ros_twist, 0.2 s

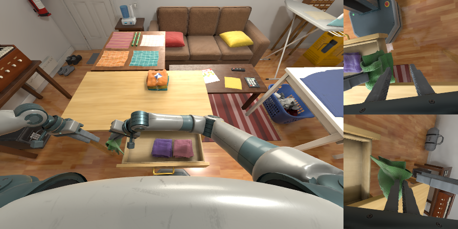R 349 316 856, 0 71 -70, -1 70 71, 9. L 338 429 853, 0 -26 -97, 0 97 -26, 50. Base. Head 0 57. Camera 123 4 1445, 54 0 -84, 0 -100 0

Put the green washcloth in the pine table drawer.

right_twist: {linear: {x: 0.000, y: 0.001, z: -0.059}, angular: {x: 0.06, y: 0.01, z: 0.00}}
right_gripper: {position: 0.005}
left_twist: {linear: {x: 0.000, y: 0.000, z: 0.000}, angular: {x: 0.00, y: 0.00, z: 0.00}}
left_gripper: {position: 0.050}
cmd_vel: {linear: {x: 0.000, y: 0.000}, angular: {z: 0.00}}
head: {pan: 0.00, tilt: 0.00}
